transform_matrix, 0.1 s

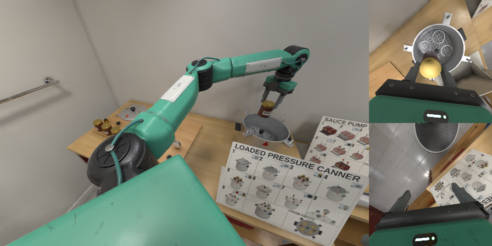R 397 -149 1146, 0 0 -100, 0 100 0, 110. L 744 286 1118, -1 -1 -100, -13 -99 1, 56. Base. Head 57 41. Camera 102 72 1452, 40 63 -66, 84 -54 0
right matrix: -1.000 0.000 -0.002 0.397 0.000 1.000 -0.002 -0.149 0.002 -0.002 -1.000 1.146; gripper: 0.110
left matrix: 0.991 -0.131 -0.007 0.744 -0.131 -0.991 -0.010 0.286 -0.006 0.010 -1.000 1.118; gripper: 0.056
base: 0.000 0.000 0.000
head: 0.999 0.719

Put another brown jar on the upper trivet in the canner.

right matrix: -1.000 0.000 -0.001 0.397 0.000 1.000 -0.001 -0.149 0.001 -0.001 -1.000 1.146
left matrix: 0.991 -0.132 0.001 0.787 -0.132 -0.991 -0.007 0.258 0.002 0.007 -1.000 1.106; gripper: 0.046
head: 0.997 0.720
